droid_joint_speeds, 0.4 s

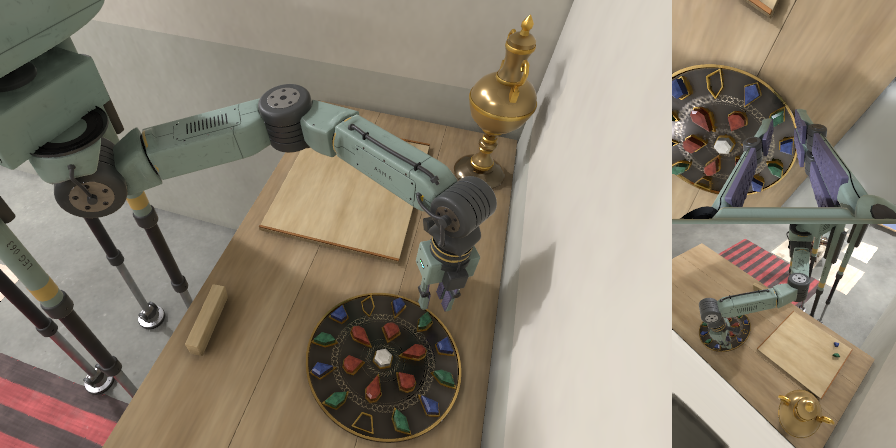R joints -47 98 88 70 -97 -94 29, 839 132 76, 0 1 -100, 79 62 1, 27. Torso joints 601. Base. Camera 862 -341 794, -28 59 -76, 90 43 0

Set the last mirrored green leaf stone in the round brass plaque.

[-0.73, 0.00, -0.08, 0.61, -0.02, 0.00, 0.02, 0.77, 0.000, 0.000, 0.000, 0.000]
